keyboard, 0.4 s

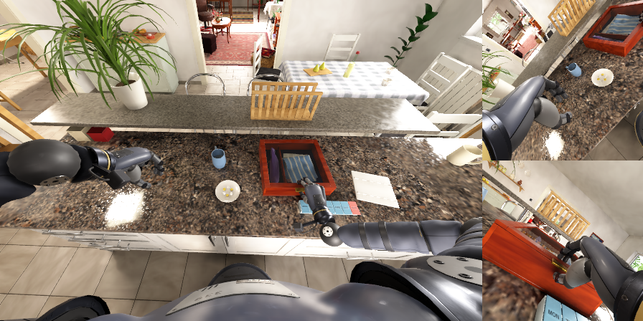R 267 635 346, -5 72 69, -6 -69 72, 29, tips 15 25 125, 24 69 126, 7 69 125, -10 40 66, -22 39 60. L -256 395 249, 0 100 0, -33 0 -95, 30, tips 15 -24 124, 24 -69 125, 7 -69 125, -10 -40 66, -22 -39 60. Base. Head -6 52. Camera 713, 0 78 62, 100 0 0

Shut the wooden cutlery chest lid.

R> r2 x1 L> x1
